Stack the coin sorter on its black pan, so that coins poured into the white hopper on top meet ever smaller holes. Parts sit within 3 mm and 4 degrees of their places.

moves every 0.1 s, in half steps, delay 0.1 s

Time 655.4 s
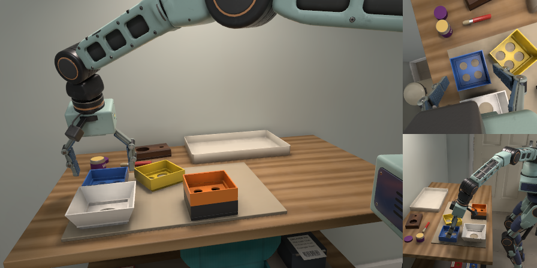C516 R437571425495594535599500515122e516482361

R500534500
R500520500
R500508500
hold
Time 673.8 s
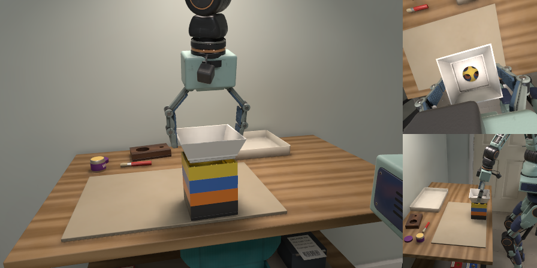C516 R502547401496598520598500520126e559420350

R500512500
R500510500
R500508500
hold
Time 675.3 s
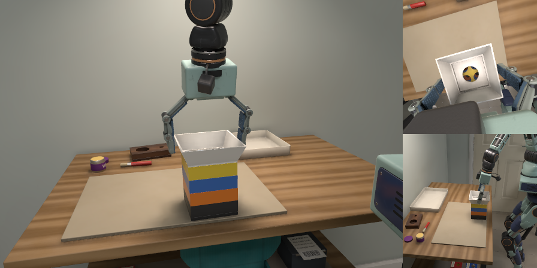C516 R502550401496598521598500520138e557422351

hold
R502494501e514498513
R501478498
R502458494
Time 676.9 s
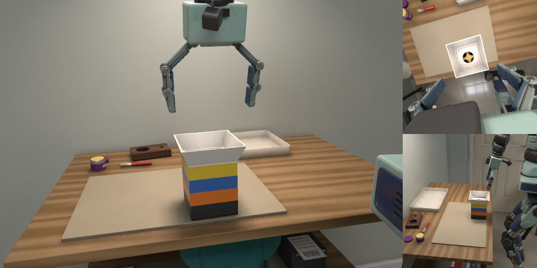C516 R504526389496598521598500520138e574412340

hold
hold
hold
hold
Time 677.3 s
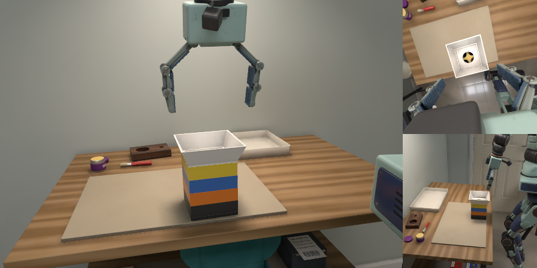C516 R504526389496598521598500520138e573412340

done
